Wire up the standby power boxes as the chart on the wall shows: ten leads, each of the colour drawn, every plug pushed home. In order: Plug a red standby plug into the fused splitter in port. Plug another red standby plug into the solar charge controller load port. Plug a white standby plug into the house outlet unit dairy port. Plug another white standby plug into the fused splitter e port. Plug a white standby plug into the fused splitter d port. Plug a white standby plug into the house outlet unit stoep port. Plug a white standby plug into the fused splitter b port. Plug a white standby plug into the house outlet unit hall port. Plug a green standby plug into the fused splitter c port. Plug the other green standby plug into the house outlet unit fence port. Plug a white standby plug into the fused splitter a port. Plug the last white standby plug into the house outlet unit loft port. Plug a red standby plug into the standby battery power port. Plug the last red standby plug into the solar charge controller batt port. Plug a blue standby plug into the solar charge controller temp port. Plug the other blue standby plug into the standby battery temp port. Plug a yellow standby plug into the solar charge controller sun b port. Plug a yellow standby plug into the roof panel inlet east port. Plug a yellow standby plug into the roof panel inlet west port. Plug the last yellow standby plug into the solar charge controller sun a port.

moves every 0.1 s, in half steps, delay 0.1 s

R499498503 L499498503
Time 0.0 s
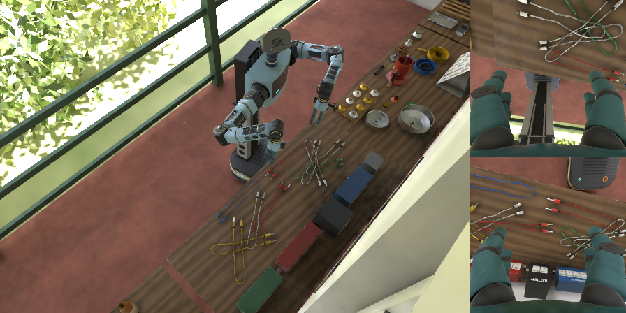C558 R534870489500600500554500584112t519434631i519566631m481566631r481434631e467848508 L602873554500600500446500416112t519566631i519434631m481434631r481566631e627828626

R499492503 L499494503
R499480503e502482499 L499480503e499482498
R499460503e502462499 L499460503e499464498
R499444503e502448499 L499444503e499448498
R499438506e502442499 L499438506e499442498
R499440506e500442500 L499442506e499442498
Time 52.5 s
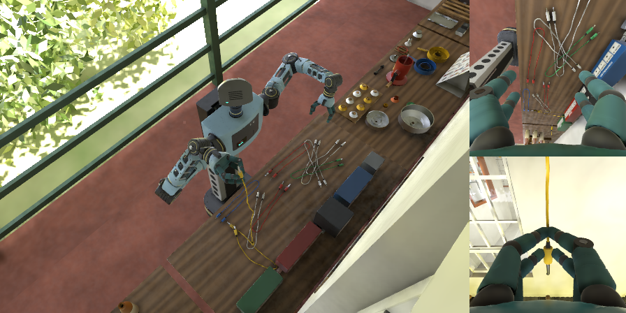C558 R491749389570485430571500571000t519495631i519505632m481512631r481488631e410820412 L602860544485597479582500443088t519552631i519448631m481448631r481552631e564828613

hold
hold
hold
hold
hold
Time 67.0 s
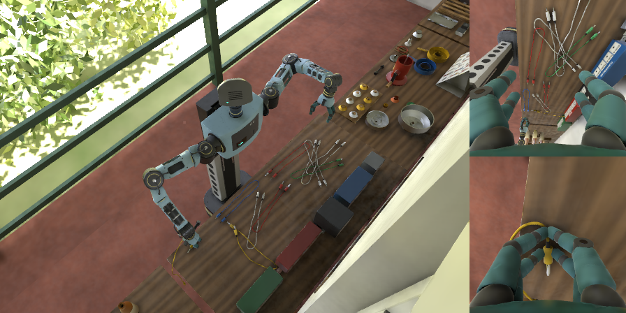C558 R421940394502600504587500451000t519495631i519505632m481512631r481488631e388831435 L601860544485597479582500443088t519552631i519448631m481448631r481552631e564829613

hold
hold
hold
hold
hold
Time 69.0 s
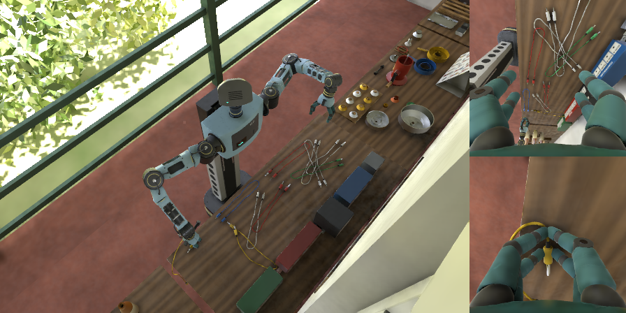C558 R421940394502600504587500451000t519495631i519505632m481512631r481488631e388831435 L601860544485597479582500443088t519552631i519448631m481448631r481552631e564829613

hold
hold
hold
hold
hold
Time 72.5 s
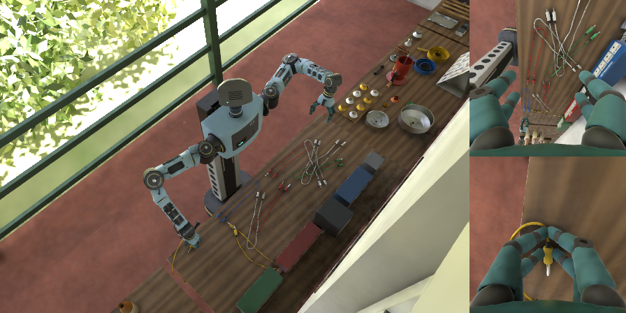C558 R421940394502600504587500451000t519495631i519505632m481512631r481488631e388831435 L601860544485597479582500443088t519552631i519448631m481448631r481552631e564829613

hold
hold
hold
hold
hold
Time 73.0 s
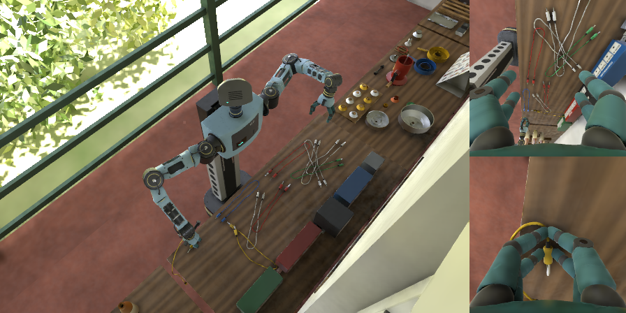C558 R421940394502600504587500451000t519495631i519505632m481512631r481488631e388831435 L601860544485597479582500443088t519552631i519448631m481448631r481552631e564829613

hold
hold
hold
hold
hold
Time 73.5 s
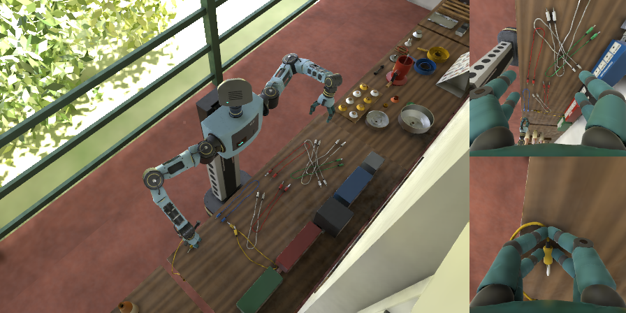C558 R421940394502600504587500451000t519495631i519505632m481512631r481488631e388831435 L601860544485597479582500443088t519552631i519448631m481448631r481552631e564829613

hold
hold
hold
hold
hold
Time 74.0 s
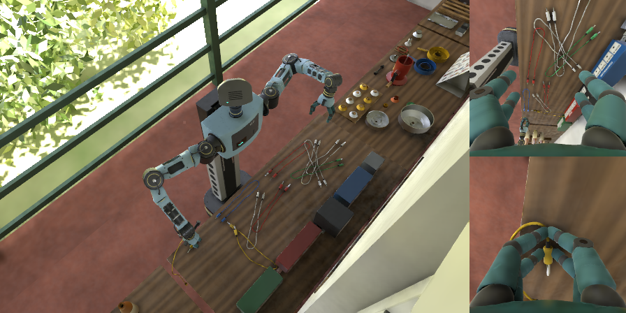C558 R421940394502600504587500451000t519495631i519505632m481512631r481488631e388831435 L601860544485597479582500443088t519552631i519448631m481448631r481552631e564829613

hold
hold
hold
hold
hold
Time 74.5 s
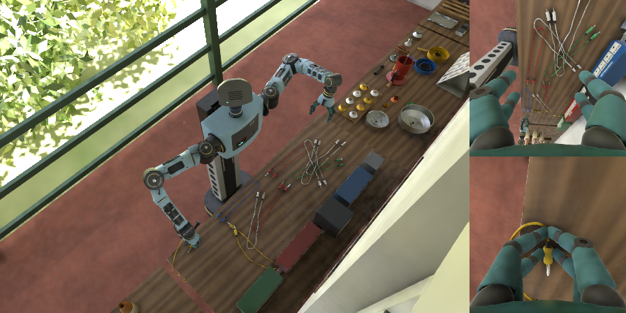C558 R421940394502600504587500451000t519495631i519505632m481512631r481488631e388831435 L601860544485597479582500443088t519552631i519448631m481448631r481552631e564829613

hold
hold
hold
hold
hold
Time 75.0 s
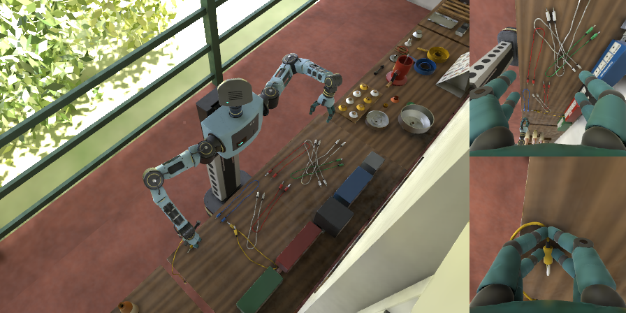C558 R421940394502600504587500451000t519495631i519505632m481512631r481488631e388831435 L601860544485597479582500443088t519552631i519448631m481448631r481552631e564829613

hold
hold
hold
hold
hold
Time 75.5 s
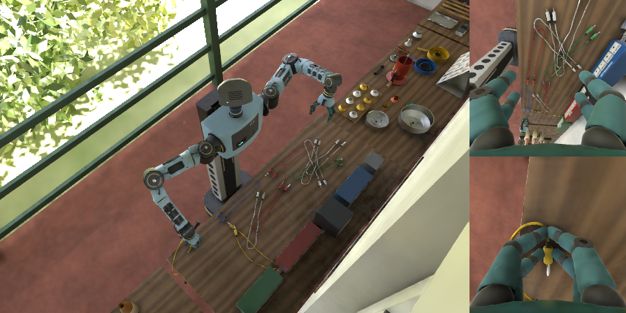C558 R421940394502600504587500451000t519495631i519505632m481512631r481488631e388831435 L601860544485597479582500443088t519552631i519448631m481448631r481552631e564829613

hold
hold
hold
hold
hold
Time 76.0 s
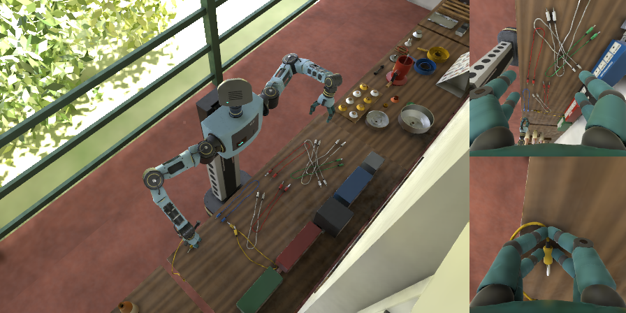C558 R421940394502600504587500451000t519496631i519505632m481512631r481488631e388831435 L601860544485597479582500443088t519552631i519448631m481448631r481552631e564829613

hold
hold
hold
hold
hold
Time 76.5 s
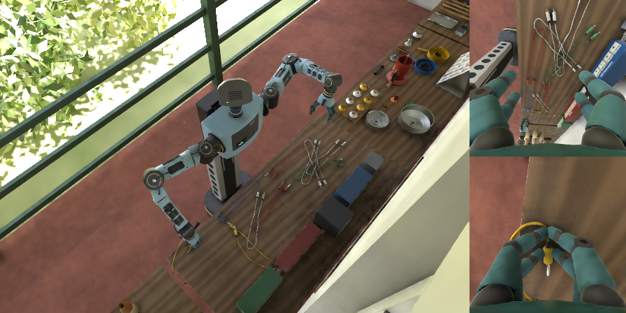C558 R421940394502600504587500451000t519496631i519505632m481512631r481488631e388831435 L601860544485597479582500443088t519552631i519448631m481448631r481552631e564829613

hold
hold
hold
hold
hold
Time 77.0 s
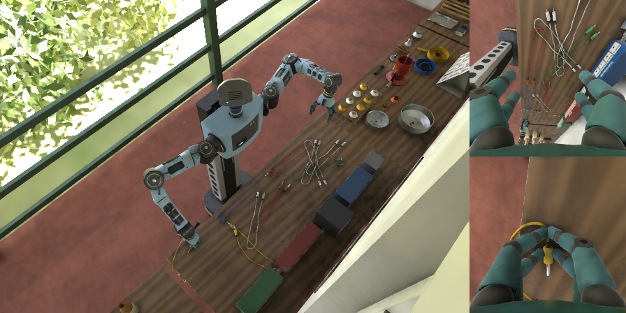C558 R421940394502600504587500451000t519496631i519505632m481512631r481488631e388831435 L601860544485597479582500443088t519552631i519448631m481448631r481552631e564829613

hold
hold
hold
hold
hold
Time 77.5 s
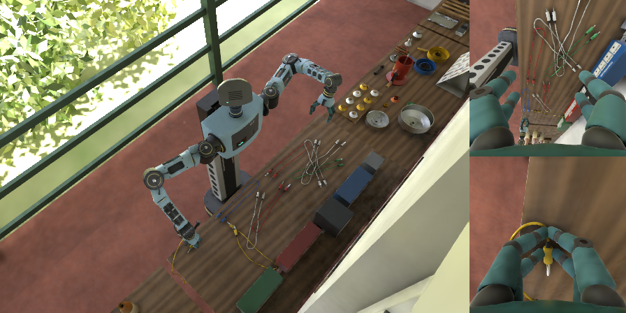C558 R421940394502600504587500451000t519496631i519505632m481512631r481488631e388831435 L601860544485597479582500443088t519552631i519448631m481448631r481552631e564829613

hold
hold
hold
hold
hold
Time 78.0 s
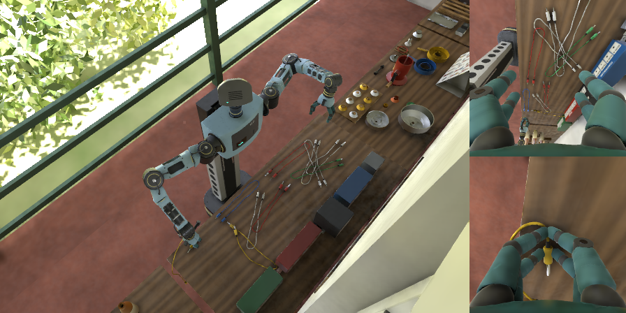C558 R421940394502600504587500451000t519496631i519505632m481512631r481488631e388831435 L601860544485597479582500443088t519552631i519448631m481448631r481552631e564829613

hold
hold
hold
hold
hold
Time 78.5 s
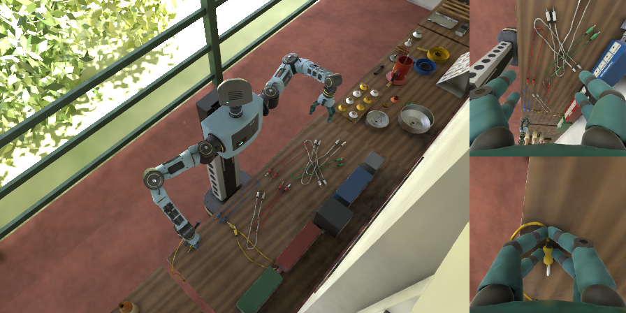C558 R421940394502600504587500451000t519496631i519505632m481512631r481488631e388831435 L601860544485597479582500443088t519552631i519448631m481448631r481552631e564829613

hold
hold
hold
hold
hold
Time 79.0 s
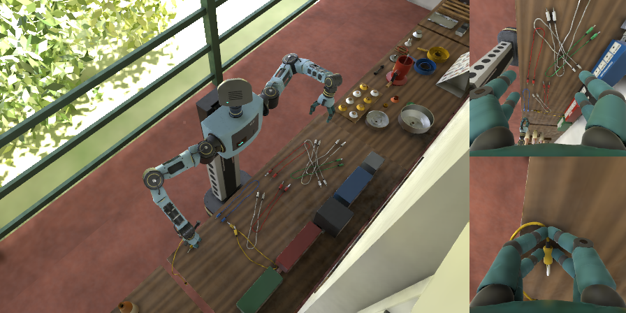C558 R421940394502600504587500451000t519496631i519505632m481512631r481488631e388831435 L601860544485597479582500443088t519552631i519448631m481448631r481552631e564829613

hold
hold
hold
hold
hold
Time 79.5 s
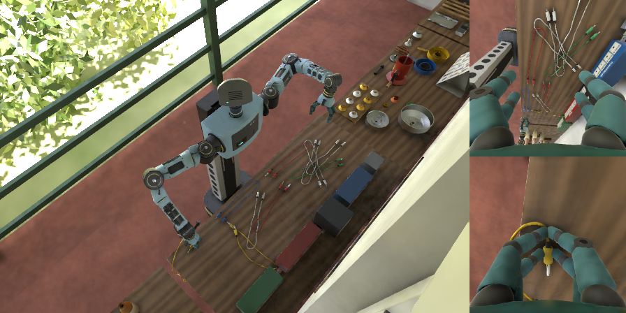C558 R421940394502600504587500451000t519496631i519505632m481512631r481488631e388831435 L601860544485597479582500443088t519552631i519448631m481448631r481552631e564829613

hold
hold
hold
hold
hold
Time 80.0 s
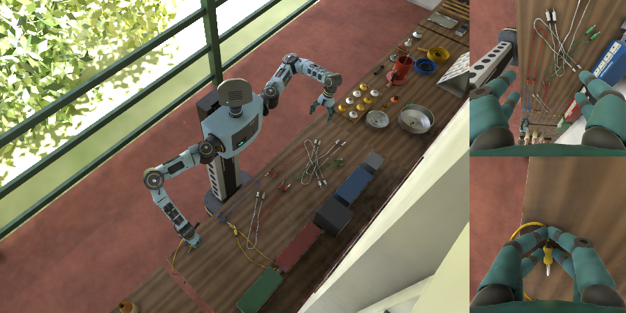C558 R421940394502600504587500451000t519496631i519505632m481512631r481488631e388831435 L601860544485597479582500443088t519552631i519448631m481448631r481552631e564829613

hold
hold
hold
hold
R498478501495490503500
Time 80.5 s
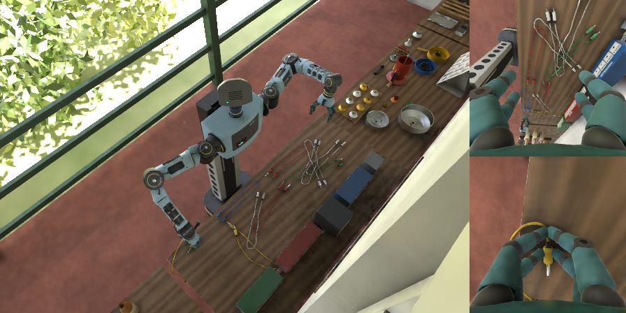C558 R421940394502600504587500451000t519496631i519505632m481512631r481488631e388831435 L601860544485597479582500443088t519552631i519448631m481448631r481552631e564829613

R495452496487478506500
R480422485472466512500e470474563
R465404470462460516500e467468580
R447392454456466517500e468464589
R434388441457476515500e476468586
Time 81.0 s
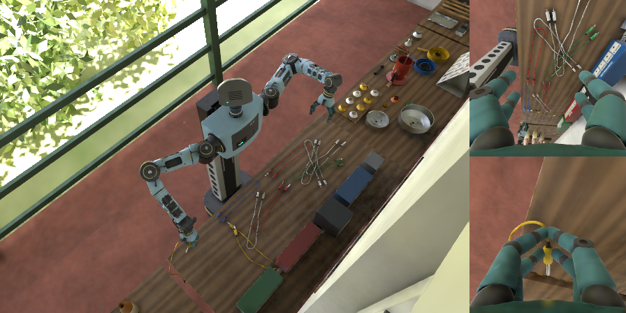C558 R418928390497599489595500468000t519496631i519505632m481512631r481488631e384827443 L601860544485597479582500443088t519552631i519448631m481448631r481552631e564829613

R425386432462488511500e482472577
R423386429466494511500e487478567
R427378431466498511500e491482562
R433372436462500511500e494484562
R445362448455500511500e497486567
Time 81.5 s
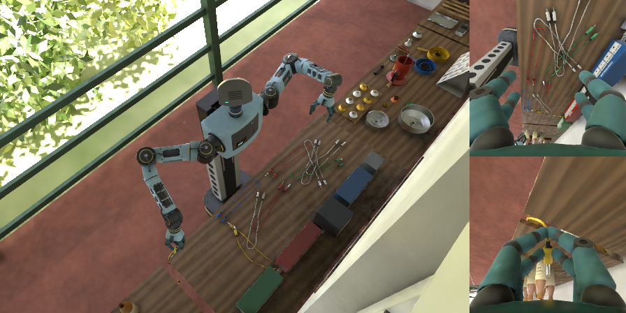C558 R405907378491594466597500475000t519496631i519505632m481512631r481488631e380822458 L601860544485597479582500443088t519552631i519448631m481448631r481552631e564828613

R457356457450500512500e496488577
R463352462451500513500e500490568
R467350465455500511500e502494557
R470348467459500511500e498534547
R475346471461500510500e495574535
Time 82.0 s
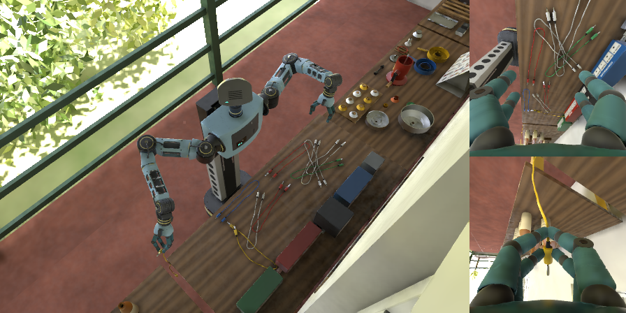C558 R395875367484576437597500475000t519496631i519505632m481512631r481488631e379819471 L601860544485597479582500443088t519552631i519448631m481448631r481552631e564828613

R483344478461502510500e493594519
R487344485461504510500e497576507
R494344492454512514500e500564493
R499344496446522517500e502554477
R504344499447536519500e499526455
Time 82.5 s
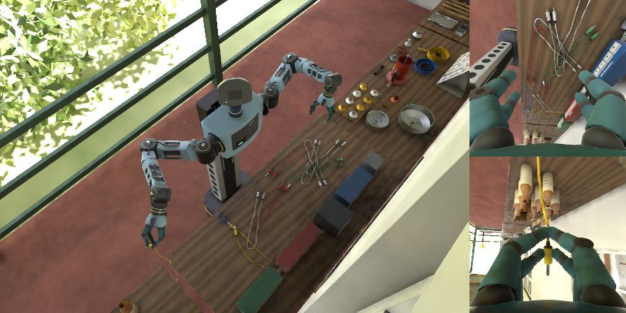C558 R392843363477554419596501473000t519496631i519505632m481512631r481488631e379833476 L601860544485597479582500443088t519552631i519448631m481448631r481552631e564828613

R506342498451546521500e499492426
R508342497452552522500e500464411
R507346496450552526500e508456401
R508356497451550531500e514442409
R508370497454544531500
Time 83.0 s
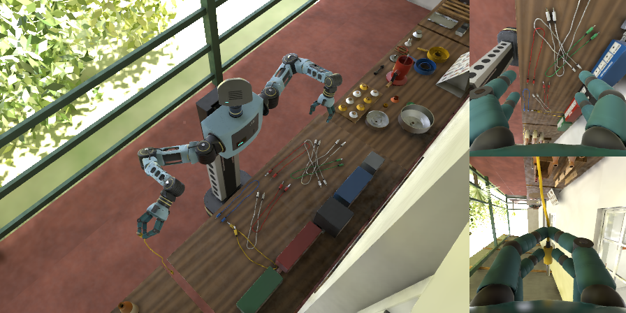C558 R392811362445520419583502444000t519496631i519505632m481512631r481488631e379832462 L601860544485597479582500443088t519552631i519448631m481448631r481552631e564829613

R506384498465530526500
R504396499477516516500
R503404501492500506500
R501412502502488496500
R499420503512476489500
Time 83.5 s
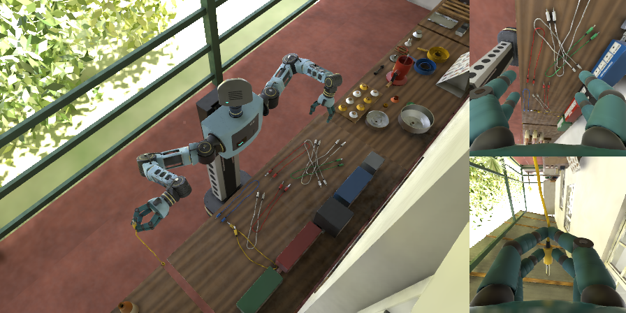C558 R393788362432499427573500432000t519496631i519505632m481512631r481488631e382824449 L601860544485597479582500443088t519552631i519448631m481448631r481552631e564829613

R498430501519468485500
R497442502520466484500
R498454501520470487500
R499472503512478492500
hold
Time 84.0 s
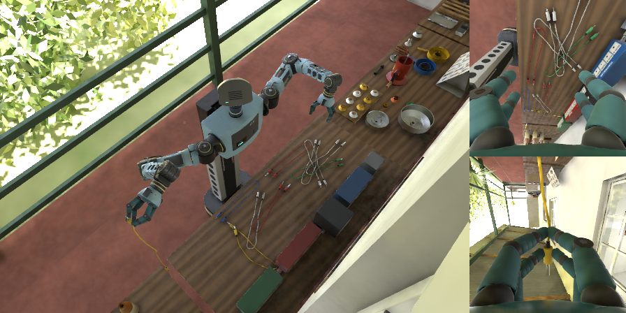C558 R393776361449516416585500448000t519496631i519505632m481512631r481488631e384824443 L601860544485597479582500443088t519552631i519448631m481448631r481552631e564829613

hold
hold
R498498501500500500500
hold
hold
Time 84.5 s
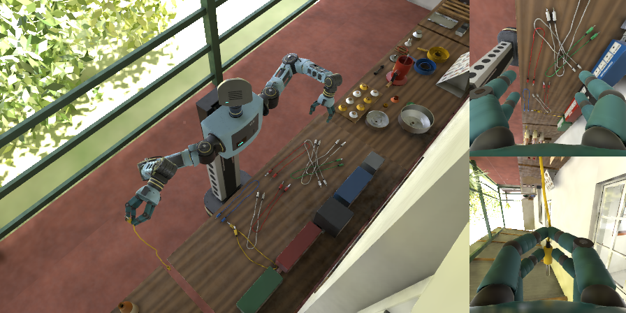C558 R393775362452517414587500451000t519496631i519505632m481513631r481488631e384824443 L601860544485597479582500443088t519552631i519448631m481448631r481552631e564829613

hold
hold
hold
hold
hold
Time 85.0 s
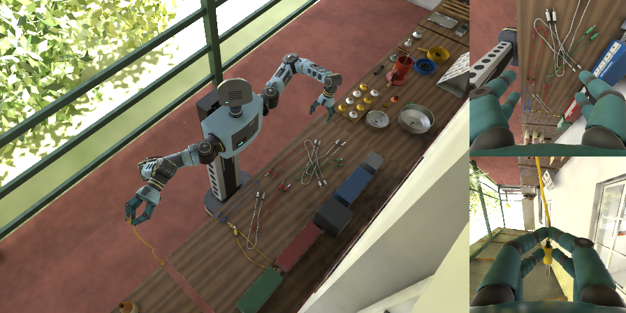C558 R393775362452517414587500451000t519496631i519505632m481513631r481488631e384824442 L601860544485597479582500443088t519552631i519448631m481448631r481552631e564829613

hold
hold
hold
hold
hold
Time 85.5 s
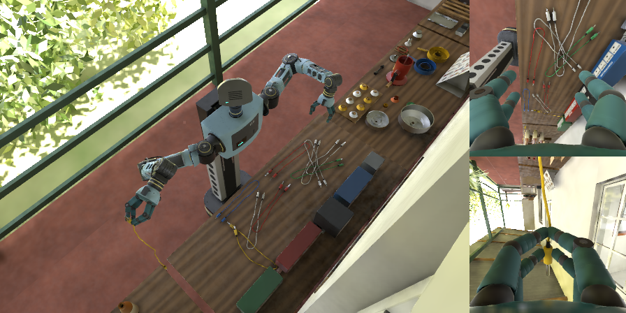C558 R393775362452517414587500451000t519496631i519505632m481513631r481488631e384824442 L601860544485597479582500443088t519552631i519448631m481448631r481552631e564829613

hold
hold
hold
hold
hold
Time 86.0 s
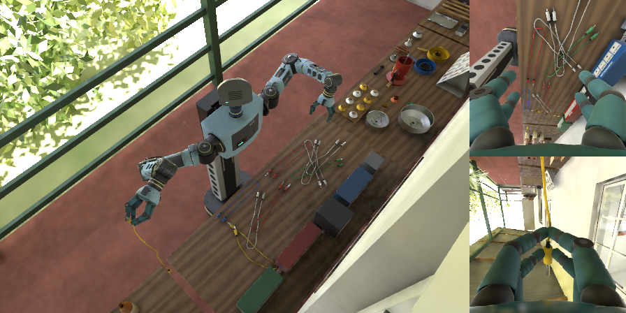C558 R393775362452517414587500451000t519496631i519505632m481513631r481488631e384824442 L601860544485597479582500443088t519552631i519448631m481448631r481552631e564829613

hold
hold
hold
hold
hold
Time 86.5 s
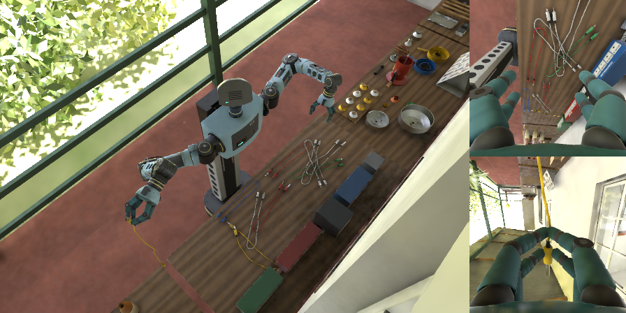C558 R393775362452517414587500451000t519496631i519505632m481513631r481488631e384824442 L601860544485597479582500443088t519552631i519448631m481448631r481552631e564829613

hold
hold
hold
hold
hold
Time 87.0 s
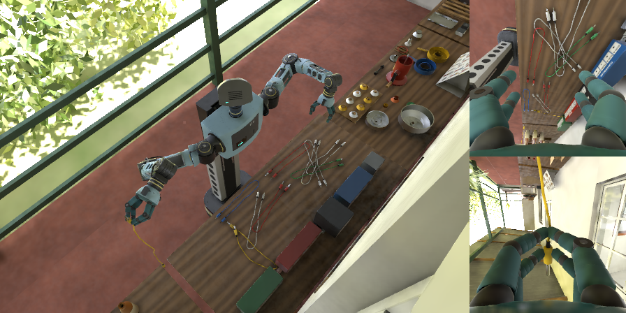C558 R393775362452517414587500451000t519496631i519505632m481513631r481488631e384824442 L601860544485597479582500443088t519552631i519448631m481448631r481552631e564829613

hold
hold
hold
hold
hold
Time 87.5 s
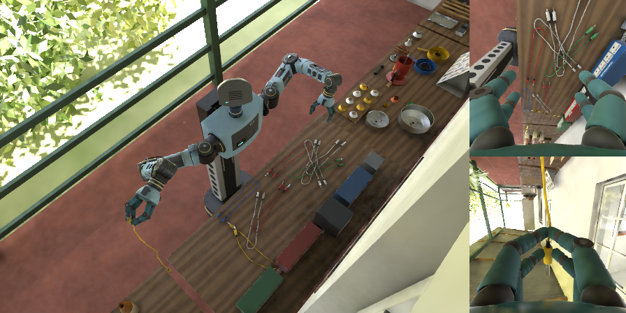C558 R393775362452517414587500451000t519496631i519505632m481513631r481488631e384824442 L601860544485597479582500443088t519552631i519448631m481448631r481552631e564829613

hold
hold
hold
hold
hold
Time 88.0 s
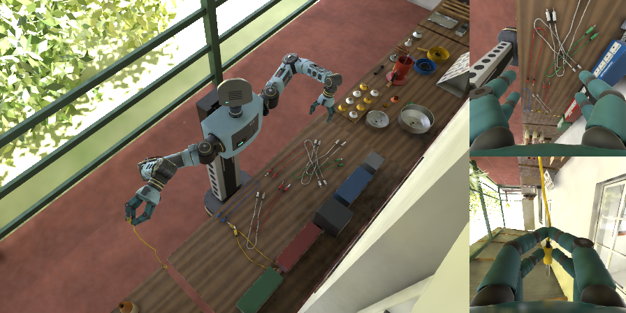C558 R393775362452517414587500451000t519496631i519505632m481513631r481488631e384824442 L601860544485597479582500443088t519552631i519448631m481448631r481552631e564829613

hold
hold
hold
hold
hold
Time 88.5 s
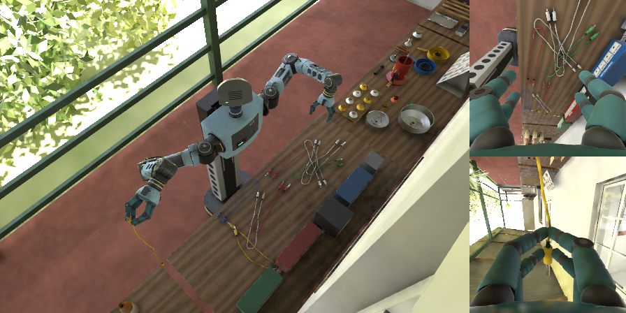C558 R393775362452517414587500451000t519496631i519505632m481513631r481488631e384824442 L601860544485597479582500443088t519552631i519448631m481448631r481552631e564829613

hold
hold
hold
hold
hold
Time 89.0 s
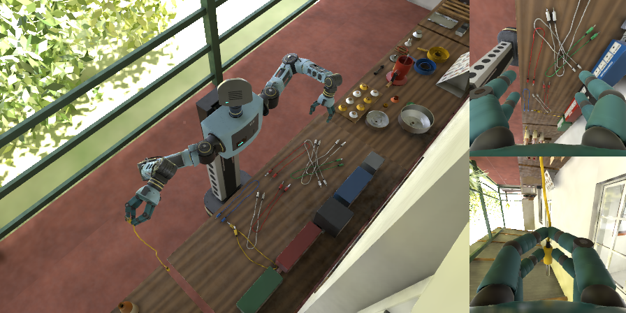C558 R393775362452517414587500451000t519496631i519505632m481513631r481488631e384824442 L601860544485597479582500443088t519552631i519448631m481448631r481552631e564829613

hold
hold
hold
hold
hold
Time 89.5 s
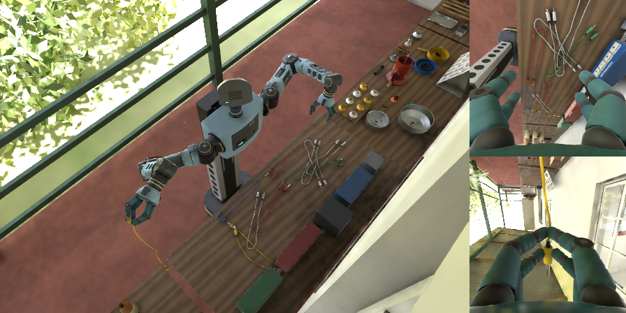C558 R393775362452517414587500451000t519496631i519505632m481513631r481488631e384824442 L601860544485597479582500443088t519552631i519448631m481448631r481552631e564829613

hold
hold
hold
hold
hold
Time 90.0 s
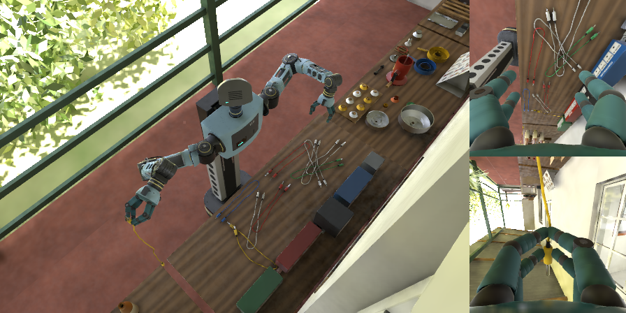C558 R393775362452517414587500451000t519496631i519505632m481513631r481488631e384824442 L601860544485597479582500443088t519552631i519448631m481448631r481552631e564829613

hold
hold
hold
hold
hold
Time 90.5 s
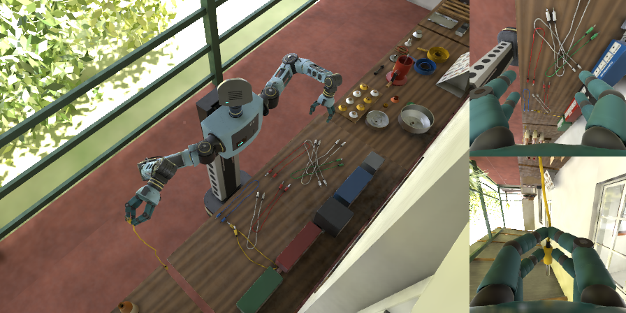C558 R393775362452517414587500451000t519496631i519505632m481513631r481488631e384824442 L601860544485597479582500443088t519552631i519448631m481448631r481552631e564829613

hold
hold
hold
hold
hold
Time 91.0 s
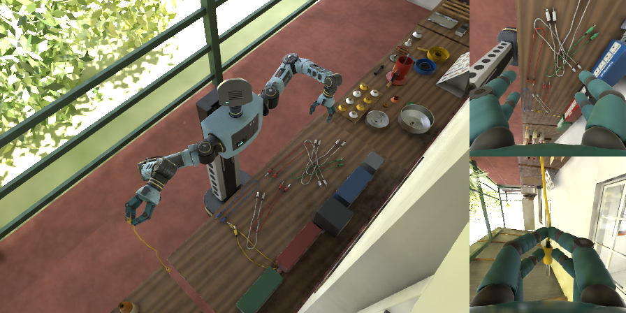C558 R393775362452517414587500451000t519496631i519505632m481513631r481488631e384824442 L601860544485597479582500443088t519552631i519448631m481448631r481552631e564829613

hold
hold
hold
hold
hold
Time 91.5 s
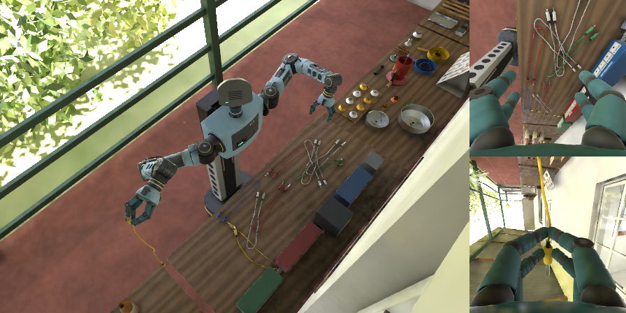C558 R393775362452517414587500451000t519496631i519505632m481513631r481488631e384824442 L601860544485597479582500443088t519552631i519448631m481448631r481552631e564829613

hold
hold
hold
hold
hold
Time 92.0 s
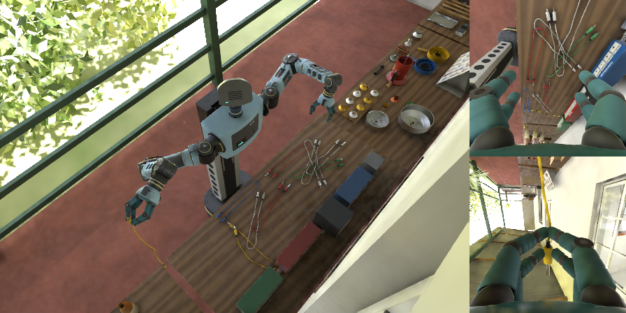C558 R393775362452517414587500451000t519496631i519505632m481513631r481488631e384824442 L601860544485597479582500443088t519552631i519448631m481448631r481552631e564829613

hold
hold
hold
hold
hold
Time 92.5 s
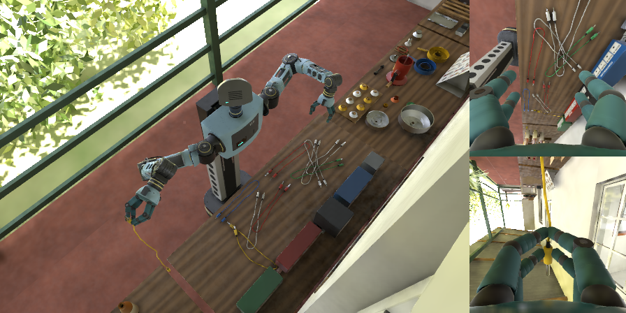C558 R393775362452517414587500451000t519496631i519505632m481513631r481488631e384824442 L601860544485597479582500443088t519552631i519448631m481448631r481552631e564829613

hold
hold
hold
hold
hold
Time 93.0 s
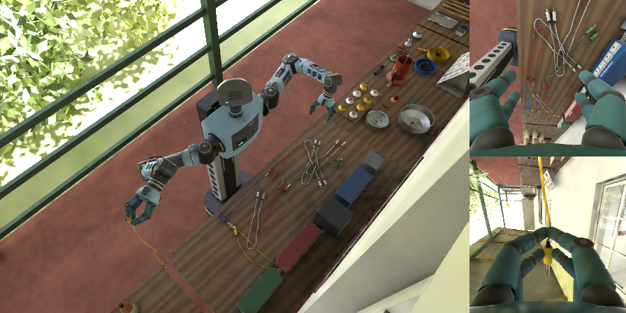C558 R393775362452517414587500451000t519496631i519505632m481513631r481488631e384824442 L601860544485597479582500443088t519552631i519448631m481448631r481552631e564829613

hold
hold
hold
hold
hold
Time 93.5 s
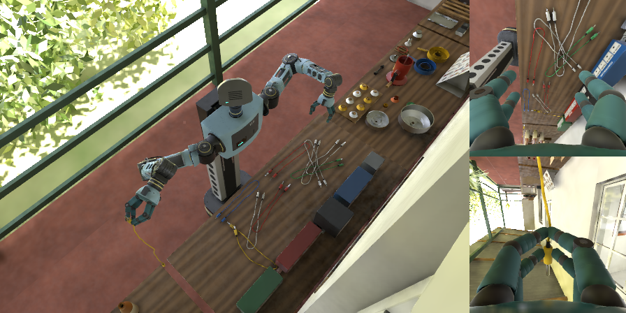C558 R393775362452517414587500451000t519496631i519505632m481513631r481488631e384824442 L601860544485597479582500443088t519552631i519448631m481448631r481552631e564829613

hold
hold
hold
hold
hold
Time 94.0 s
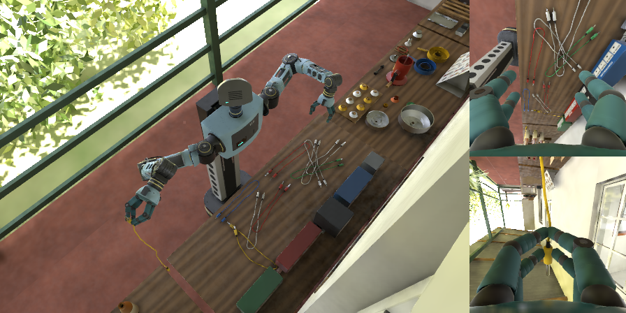C558 R393775362452517414587500451000t519496631i519505632m481513631r481488631e384824442 L601860544485597479582500443088t519552631i519448631m481448631r481552631e564829613

hold
hold
hold
hold
hold
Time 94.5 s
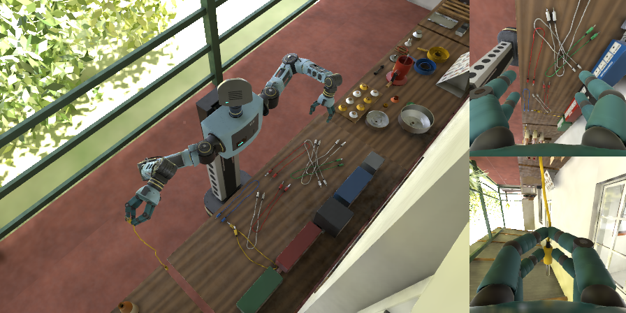C558 R393775362452517414587500451000t519496631i519505632m481513631r481488631e384824442 L601860544485597479582500443088t519552631i519448631m481448631r481552631e564829613

hold
hold
hold
hold
hold
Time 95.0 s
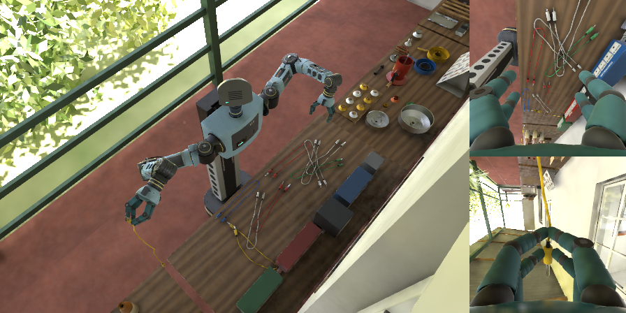C558 R393775362452517414587500451000t519496631i519505632m481513631r481488631e384824442 L601860544485597479582500443088t519552631i519448631m481448631r481552631e564829613

hold
hold
hold
hold
hold
